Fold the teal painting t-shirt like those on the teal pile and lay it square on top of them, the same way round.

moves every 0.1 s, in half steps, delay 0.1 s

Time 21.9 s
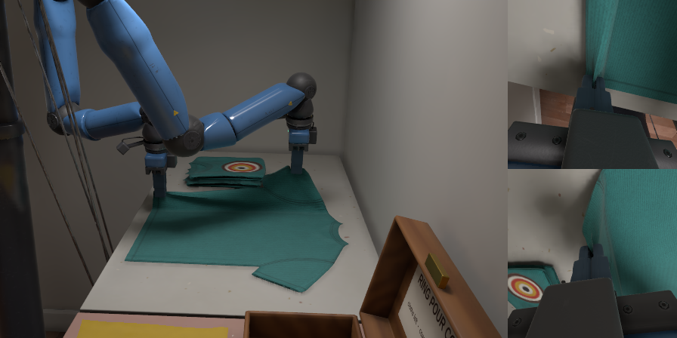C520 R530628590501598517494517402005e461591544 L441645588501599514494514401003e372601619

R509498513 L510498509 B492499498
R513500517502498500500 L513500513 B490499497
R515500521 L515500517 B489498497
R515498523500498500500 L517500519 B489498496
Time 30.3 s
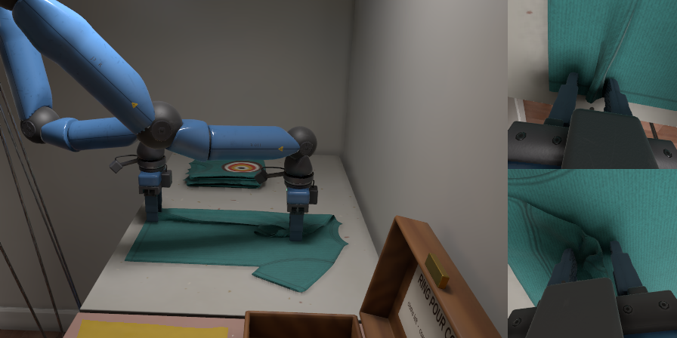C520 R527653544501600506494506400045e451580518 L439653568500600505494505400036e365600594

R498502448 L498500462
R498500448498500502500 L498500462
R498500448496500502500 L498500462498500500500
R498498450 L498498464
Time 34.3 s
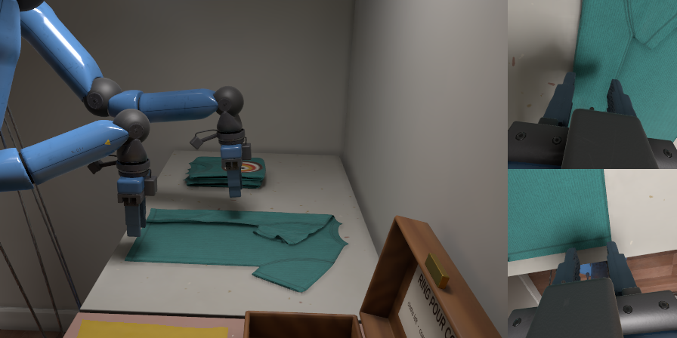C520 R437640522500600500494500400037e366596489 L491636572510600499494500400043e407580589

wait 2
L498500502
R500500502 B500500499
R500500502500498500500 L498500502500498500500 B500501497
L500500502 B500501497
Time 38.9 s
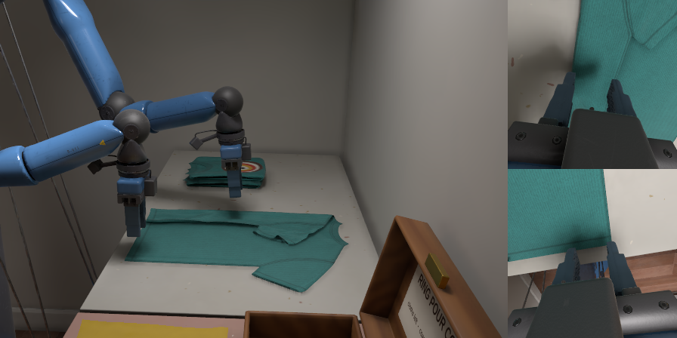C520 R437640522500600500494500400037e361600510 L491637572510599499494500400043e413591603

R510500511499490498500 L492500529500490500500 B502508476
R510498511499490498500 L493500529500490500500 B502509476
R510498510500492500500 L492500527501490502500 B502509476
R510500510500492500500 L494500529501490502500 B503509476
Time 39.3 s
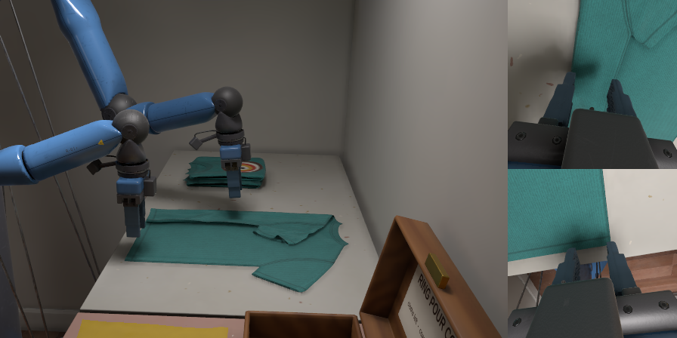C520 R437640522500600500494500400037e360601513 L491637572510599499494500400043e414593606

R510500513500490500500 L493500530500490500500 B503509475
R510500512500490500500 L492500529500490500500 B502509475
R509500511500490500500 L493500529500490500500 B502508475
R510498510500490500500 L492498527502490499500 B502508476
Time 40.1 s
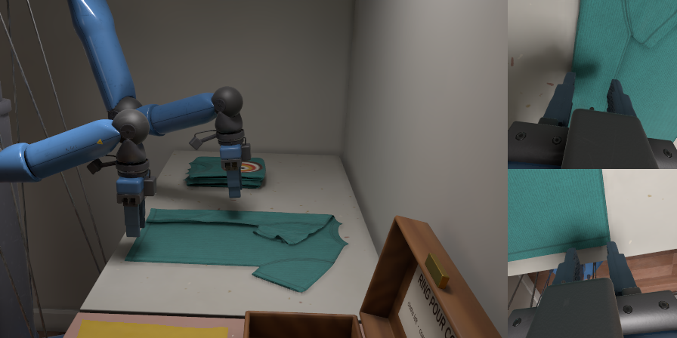C520 R437640522500600500494500400037e360601521 L491637572510599499493500400043e418596610

R509500511500490500500 L493500529500490500500 B502509475
R509500511500490500500 L492498528500490500500 B502509475
R509498510500490500500 L490498528500490500500 B502509475
R511498512500490500500 L492500529500490500500 B502509475
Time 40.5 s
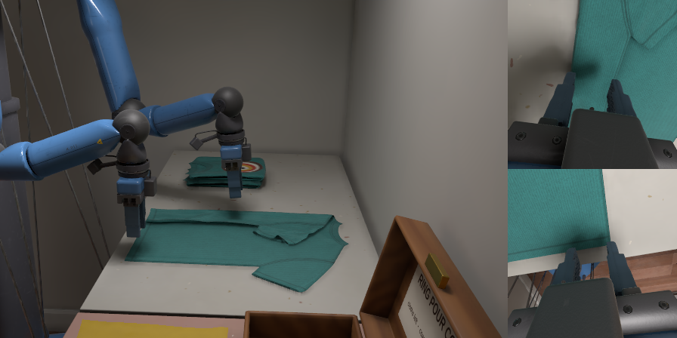C520 R437640522500600500494500400037e360601524 L491636571510599499493500400043e419598613

R511500511500490500500 L493500530501490501500 B502508475
R509500511500492500500 L493500530501490501500 B503508476
R510500510501492499500 L494500527500490500500 B503509476
R510500509503490500500 L493500526500490500500 B502509476
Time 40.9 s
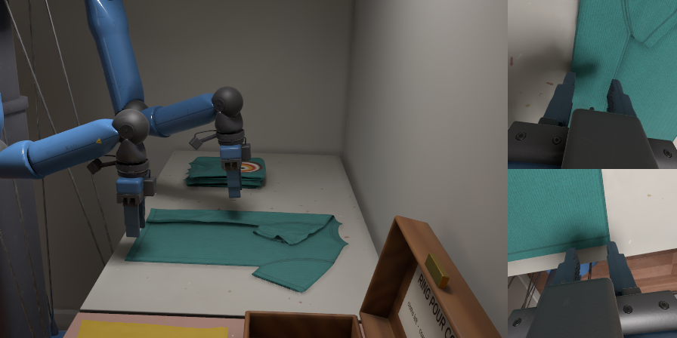C520 R437640522500600500493500400037e360601527 L491637571510600499494500400043e421599614

R511498512500490500500 L493500529500490500500 B502509475
R508498512500490500500 L493500530500490500500 B502508476
R508500512500490500500 L493500528500492500500 B502508476
R510500510500490500500 L492500527500492500500 B502508477
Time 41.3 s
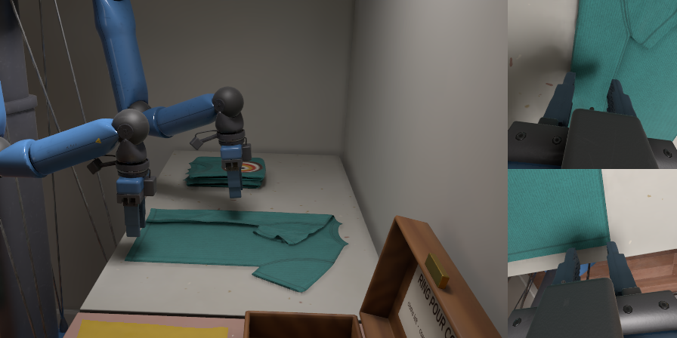C520 R437640522500600500493500400037e360601531 L491637571510600499493500400043e423600616

R510500510500492500500 L492498527500490500500 B502509477
R510500510500492500500 L493500527500490500500 B502509477
R510500510500490500500 L493500527500492500500 B502508477
R508498510500490500500 L494500527500492500500 B502508478
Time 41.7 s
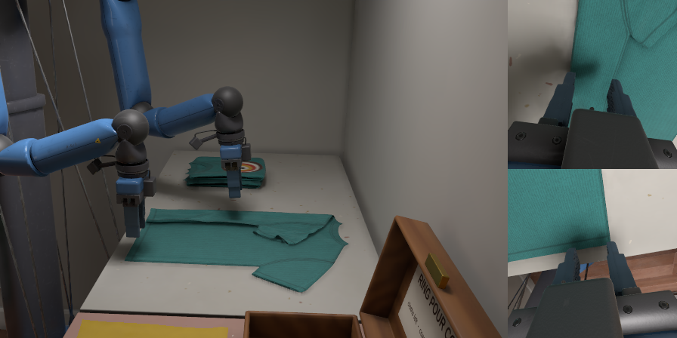C520 R437640522500600500493500400037e360601534 L491637571510600499493499400043e424600618

R508498510500492500500 L494500525502490501500 B502508478
R508500510500492500500 L494500525503490499500 B502508478
R509500508500492500500 L495498525501492498500 B502507478
R509500508500492500500 L493500524500492500500 B502507479
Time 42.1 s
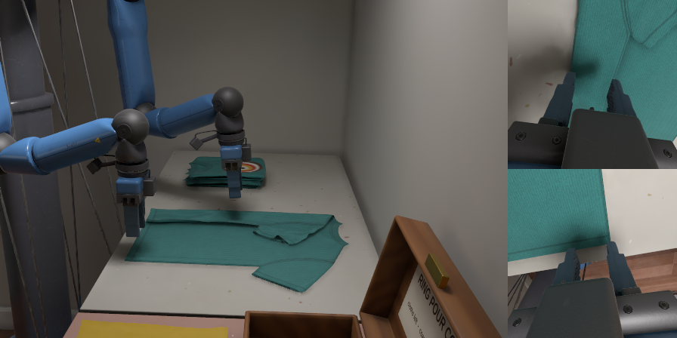C520 R437640522500600500493500400037e361601537 L491637571510599500493500400043e426601620

R509500509500492500500 L494500524500492500500 B502507479
R508500511500492500500 L494500524500492500500 B502508479
R509500509500492500500 L494500524500492500500 B502507480
R509498509500492500500 L493498523500492500500 B502507481
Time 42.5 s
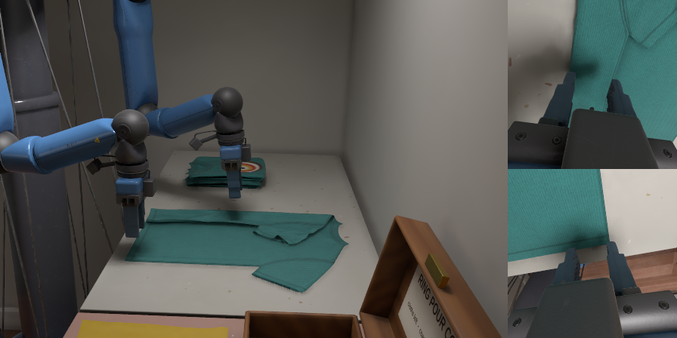C520 R437640522500600500493500400037e361601539 L491637571510599499493500400043e427601621

R507498508500492500500 L493500523500492500500 B502507481
R507500508500492500500 L495500522500492500500 B502507481
R508500508500492500500 L496500520500494500500 B501506482
R508498508501494498500 L494500519500494500500 B501506482
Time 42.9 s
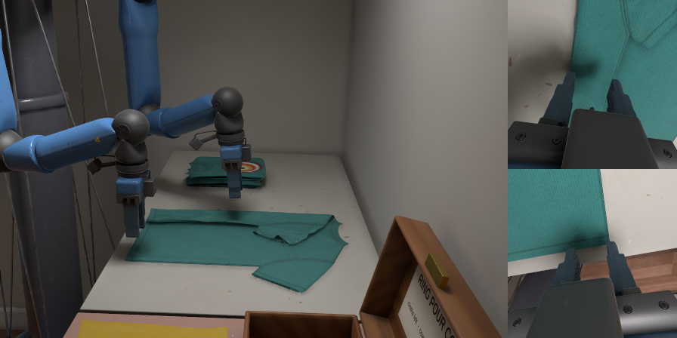C520 R437640521500600500493500400037e362601541 L491637571510599499493500400043e428601622

R505498509501494498500 L494500521500494500500 B502506483
R505500508500494500500 L495498519500494500500 B502506483
R508500507500494500500 L496500518500494500500 B501506484
R508500507500494500500 L496500518502494501500 B501506484
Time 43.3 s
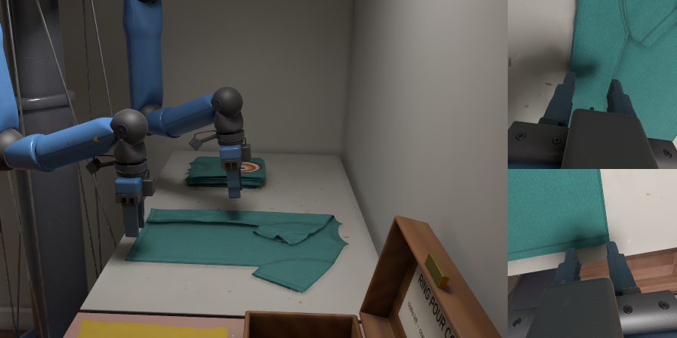C520 R437640521500600500493500400037e362601544 L491636570510599499492500400043e429601624

R506500506500494500500 L495498520500494500500 B502505485
R504500506500494500500 L496500518500494500500 B502505486
R505500506500494500500 L497500516500494500500 B501505486
R506500506500494500500 L495500515500494500500 B501505486
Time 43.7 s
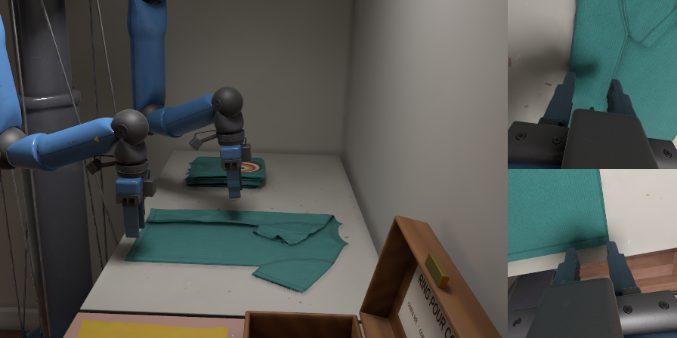C520 R437640521500600500493500400037e363601545 L491637571510600499493500400043e430601624

R507498506500494500500 L496500515500494500500 B501504487
R505498505500496500500 L498500514 B501504488
R503500505500496500500 L496500514500496500500 B501504489
R505500505500496500500 L496498514500494500500 B501504489
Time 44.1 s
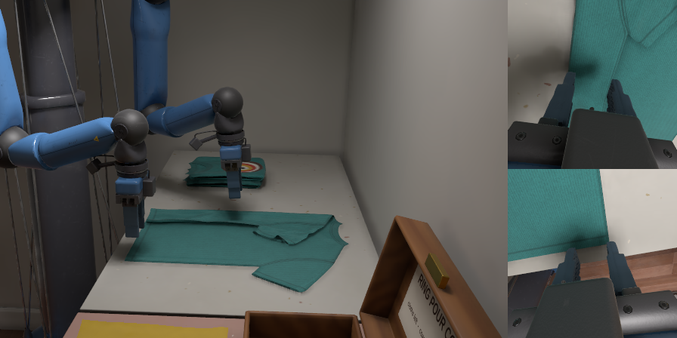C520 R436640521500600500493500400037e363601547 L491637570510600499492500400043e431601625

R505500503500496500500 L497498512 B501504490
R503500503500496500500 L498500510500496500500 B501504490
R503500505500496500500 L498500510 B501503491
R503498505 L497500512502496500500 B500503492
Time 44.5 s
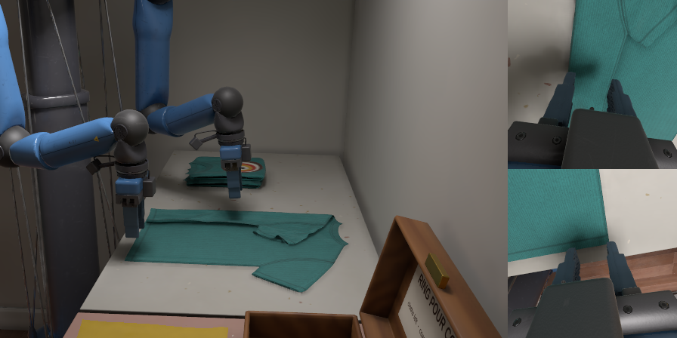C520 R437640521500600500493500400037e364601549 L491637570510600499493499400043e432601626

R503498503500498500500 L498500510 B500503493
R503500503500496500500 L498500508500498500500 B501503493
L498500508 B501502493
R502500502 L499500506500498500500 B500502494
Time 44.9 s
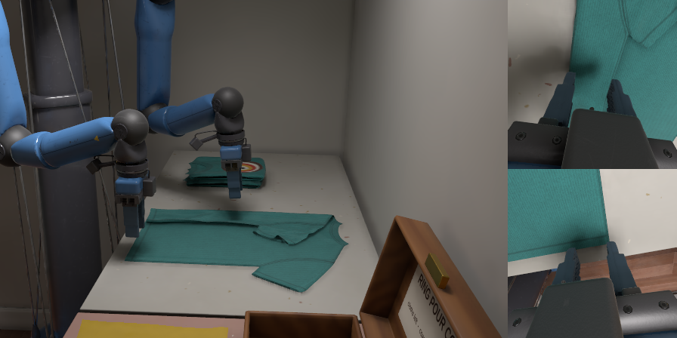C520 R437640521500600500493500400037e364601550 L491637570510600499492500400043e432600626

R502500502500498500500 L499498504 B500502495
L497498506500498500500 B501501496
R502498502 L497500506500498500500 B501501497
L499500504 B500501497
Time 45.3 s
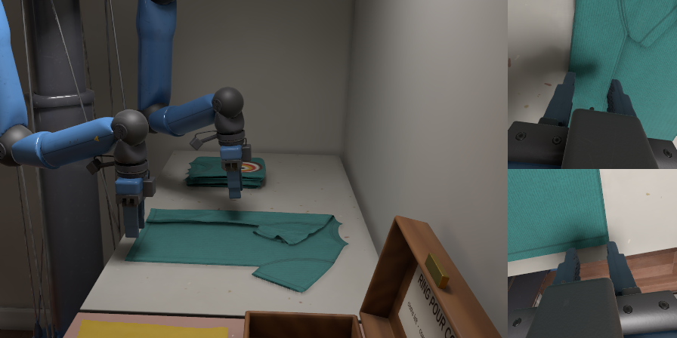C520 R436640521500600500492500400037e364600550 L491637570510600499492500400043e432600626

R500500500500498500500
B500500498
R500500502 L498500502500498500500
hold
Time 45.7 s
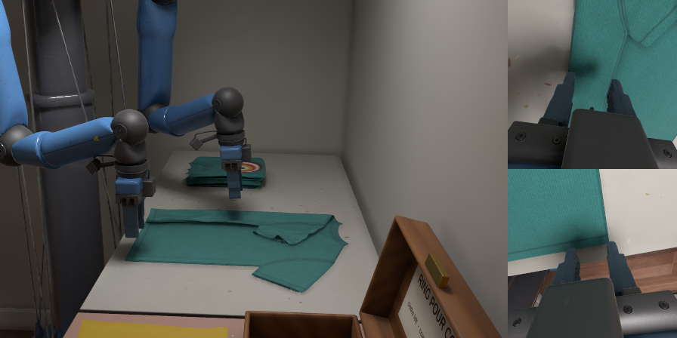C520 R436640521500600500493500400037e364600550 L491637570510600499492500400043e432600626

hold
hold
R500504500 L500504500
R500516500e500516500 L500516500e500516500
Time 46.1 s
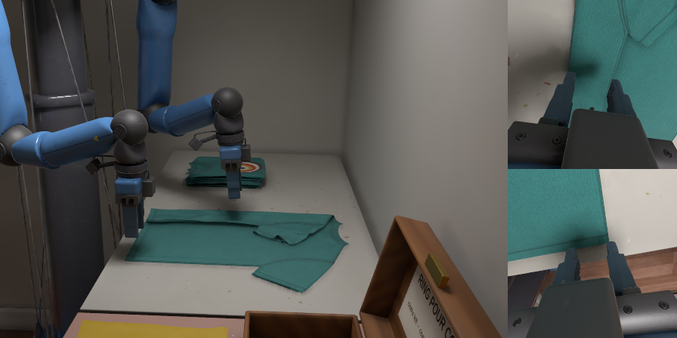C520 R436641521500600500493500400037e364600550 L491637570510600499493500400043e432600626

R500528500e500532500 L500530500e500532500
R500534500e500538500 L500534500e500540500
R500528500e500530500 L500526500e500532500
R500514500e500516500 L500512500e500516500
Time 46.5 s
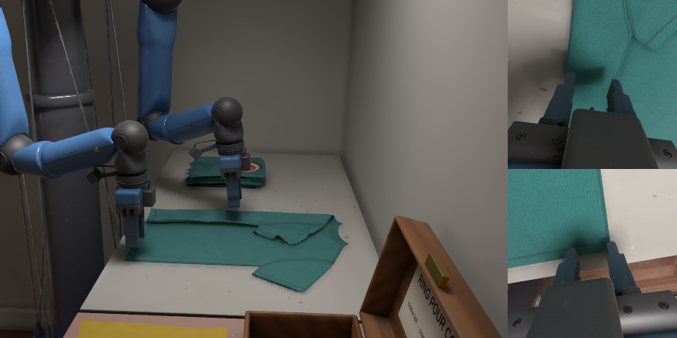C520 R436648521500600500493500400037e364608550 L491644570510600499493500400043e432607626

L500502500
hold
hold
hold
L507502483
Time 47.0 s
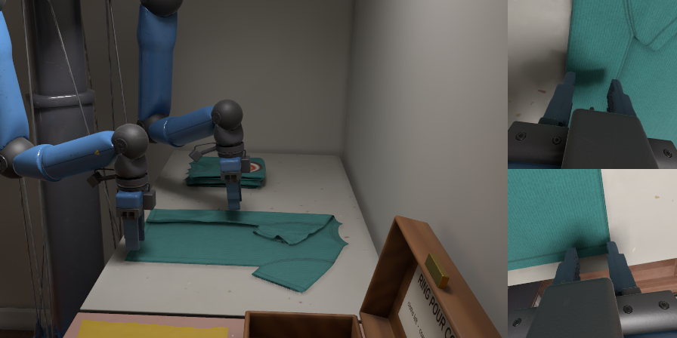C520 R436648521500600500493500400037e364608550 L491644570510600499493500400043e432608626

L516502466
L523502451
L526502444500500502500
R500502500 L530502434
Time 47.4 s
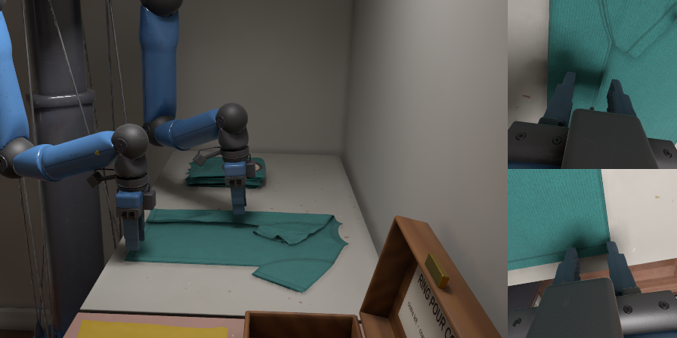C520 R436648521500600500493500400037e364608550 L494645562509600500493500400043e437609621

L531502426
L534502423
R500500502500498500500 L537504419500500502500
L539504415
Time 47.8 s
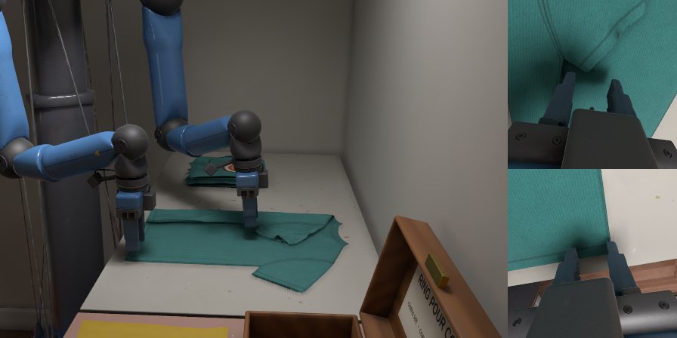C520 R436648521500600500493500400037e364608550 L503646543508600500493500400043e451607604

R502502500 L540502412
L540502412
L540504412
L538504413500498502500
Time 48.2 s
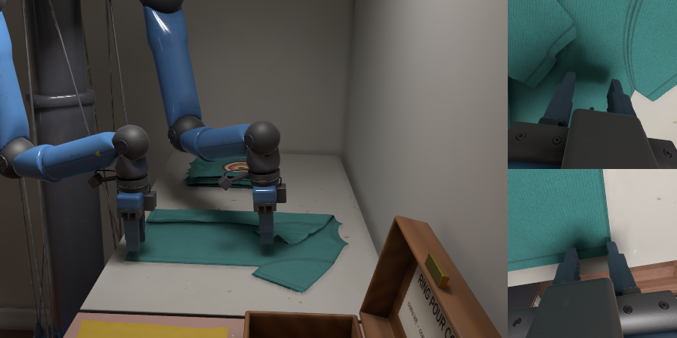C520 R437649521500600500493500400037e364608550 L511647523508600500493501400043e462602588

L537502417
R500502502 L536502423
L533502427
L530502432
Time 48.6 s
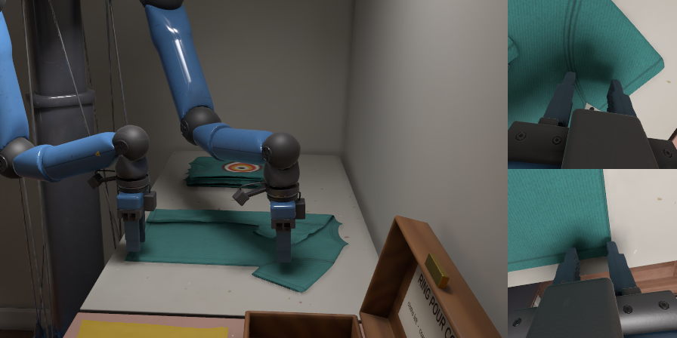C520 R437649522500600500493500400037e364608550 L519648505507600501494501400043e471591572

L527502440498500502500
R500500500500498500500 L523500451
L519500461
L510500477
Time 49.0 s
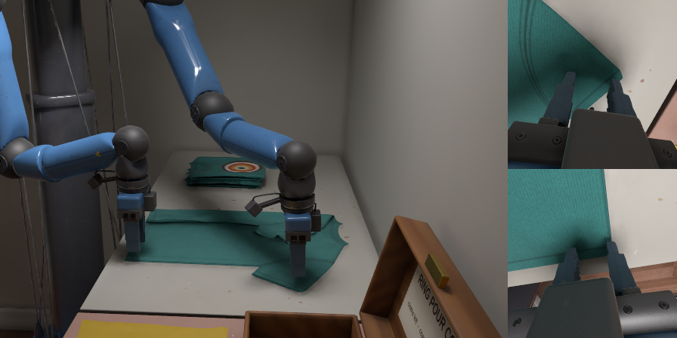C520 R437649522500600500494500400037e364608550 L524648494506600500494500400043e478580561

hold
hold
hold
hold
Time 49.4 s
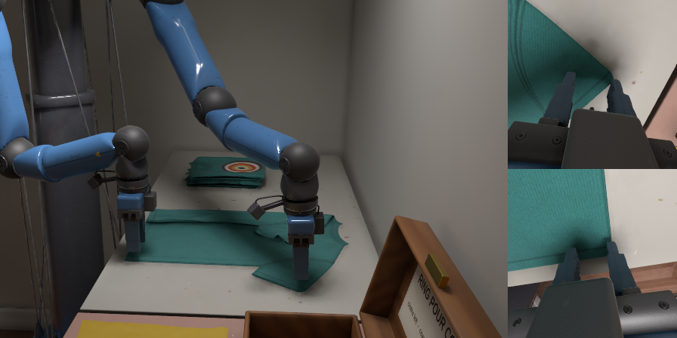C520 R437649522500600500494500400037e364608550 L524648493506600500494500400043e478579560

R500508500 L500512500500500502500
R498518498 L498522502
R498520498 L500524500501500504500
R500518498 L500522500
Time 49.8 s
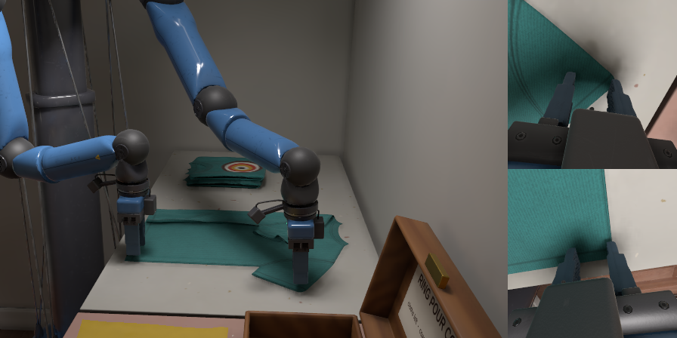C520 R436652521500600500494500400037e364608551 L524652493504600500494500400043e479577559

R500514498 L500514500500500502500
R500510500 L498510500
R500506500 L498506500
R500506500 L498506502
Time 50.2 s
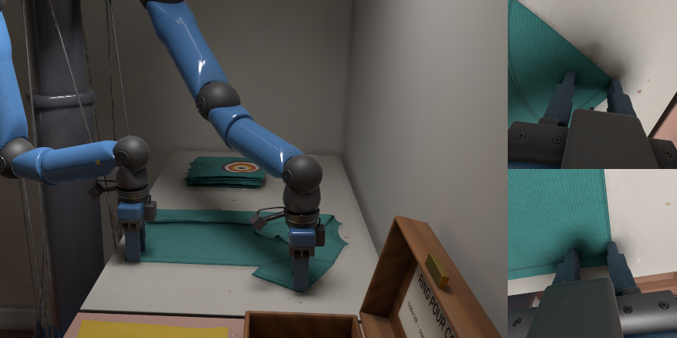C520 R437655521500600500494500400037e363608551 L524654493503600500494500400043e480575558

L500506500
R500504502500500500494 L500504502500500500492
R499504504 L499504504
R501504506500500500490 L501504508500500500490
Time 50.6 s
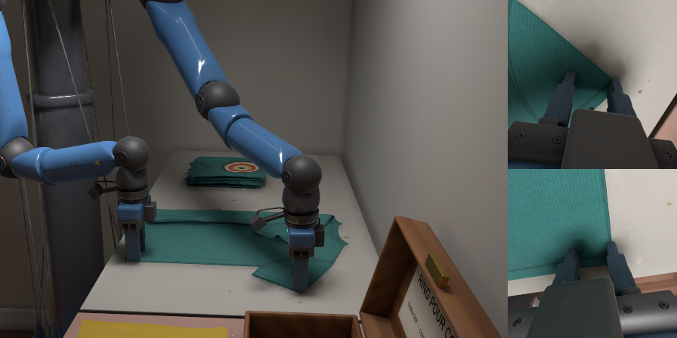C520 R437655522500600500494500400032e363608551 L524655493503600500494500400043e480576558

R501504506 L500504510
R501504506500500500492 L500504510500500500490
R501504508 L500504510502500500490
R499504508500500500494 L500504510502500500490
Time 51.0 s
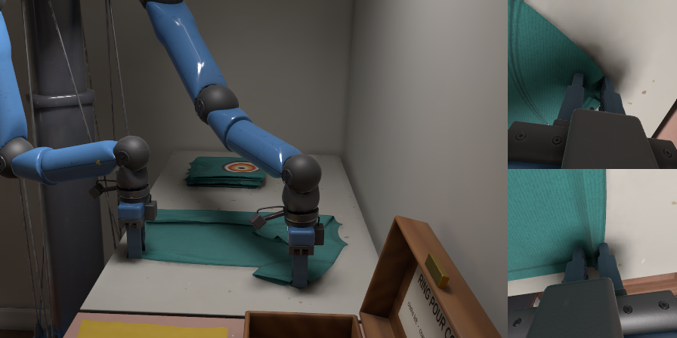C520 R437655523500600500494500400018e363608551 L524655495503600500494500400023e479578560

R499504508 L500504510
R501504508500500500494 L500504510500500500493
R500504510500500500494 L500504512500500500493
R500504510 L500504512
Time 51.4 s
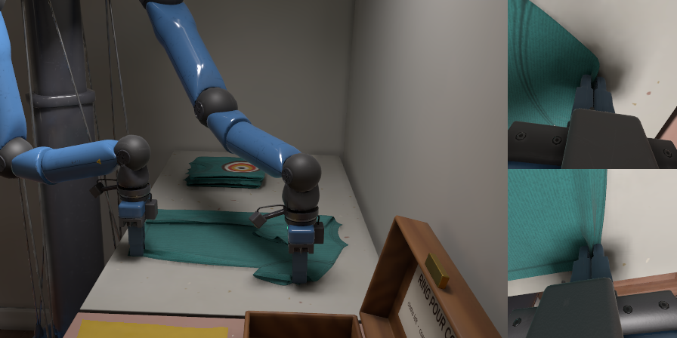C520 R437655524500600500494500400005e362608551 L524655497503600499494499400005e479580562

L501504508502500500495
hold
hold
hold
hold
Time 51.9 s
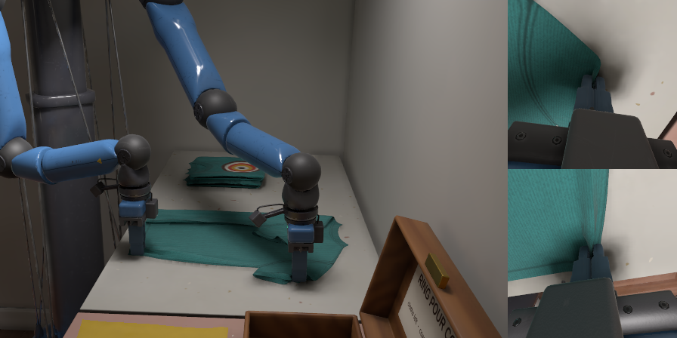C520 R437655525500600499494499400005e362608551 L524655498503600500494500400004e479581562

R499498504 L501486506498500500500
R499490506 L502468513
R499484506498500502500 L501458516496500499500
R499482506 L500454520496500499500
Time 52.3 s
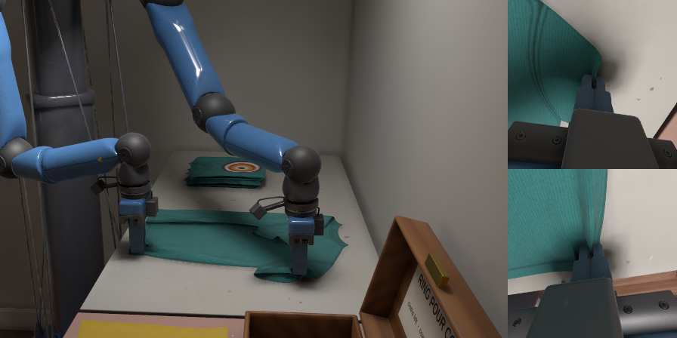C520 R437653526500600499494499400005e362608552 L525649500503600498494498400004e477585566

R501482508498500500500 L500452524494500501500
R500484510498500500500 L501450529494500501500
R500484510496500499500 L502452535494500501500
R500484512496500501500 L503454539492500501500
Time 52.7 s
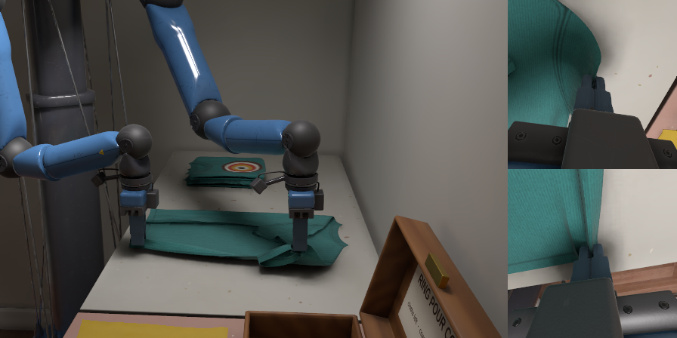C520 R437649528500600497494497400005e362608552 L525638506503600493494493400004e475590573

R499484516496500501500 L502458545490500500500
R501484516496500499500 L501460551490500500500
R501486518496500499500 L502466555490500500500
R501490518494500501500 L502472557490500500500
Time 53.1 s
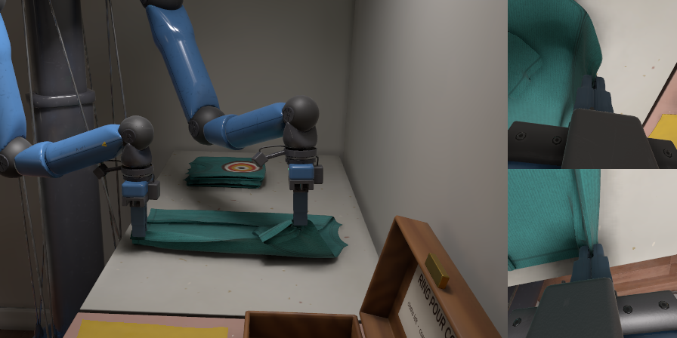C520 R437646531500600494494494400005e362608553 L526629517503599485494485401004e473596582

R500492520494500501500 L503478562490500500500
R500492520496500501500 L503486562490500500500
R500496520496500501500 L503494563488500500500
R500500520494500499500 L503502563488500500500
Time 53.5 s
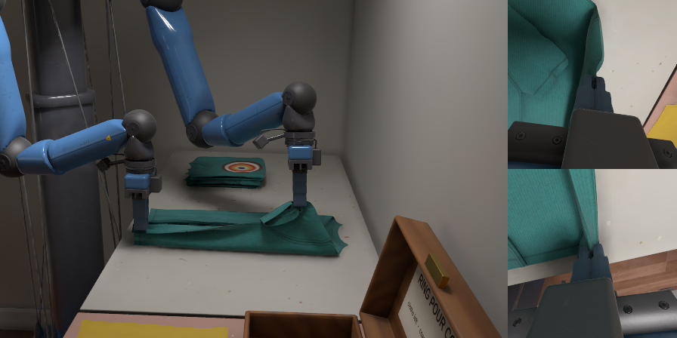C520 R438644536499599489494489401005e362608553 L527626531503597476494476403004e469601593

R500502520494500499500 L503510562488500500500
R501502518494500501500 L504518560486500500500
R501506516494500501500 L503524555486500500500
R501508516494500499500 L503530551488498500500
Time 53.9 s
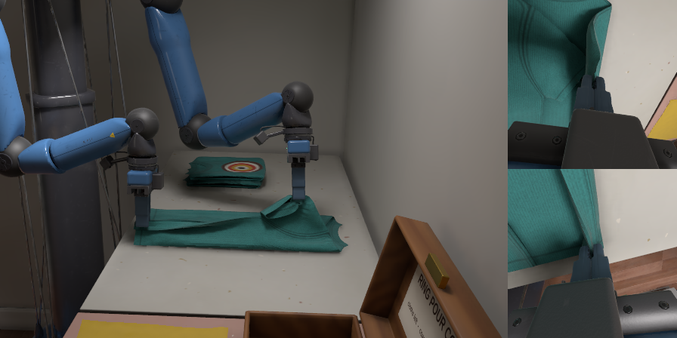C520 R438645540499599484494484401005e362608554 L528629544503594466494466406004e463605603

R499510516494500499500 L502536545488498500500
R500512514496500501500 L501540541488500500500
R500512510496500501500 L502542537488500500500
R501512508494500501500 L503544531488500500500
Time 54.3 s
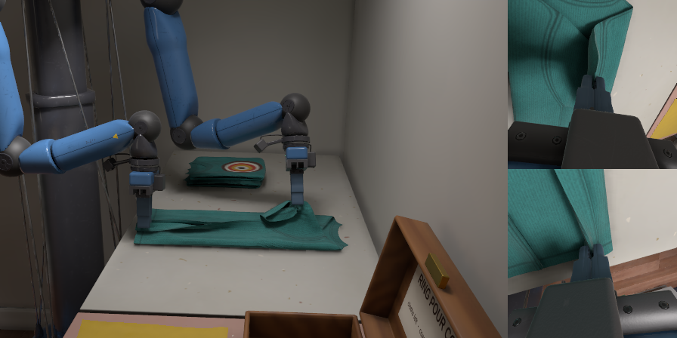C520 R438647543499598481494481402005e361608555 L528637553503591458494459409003e458607609

R501514508494500499500 L502544525488500500500
R501514508496500499500 L500542520490498500500
R499512506496500501500 L499538516490498500500
R499510504496500501500 L498536512492500501500
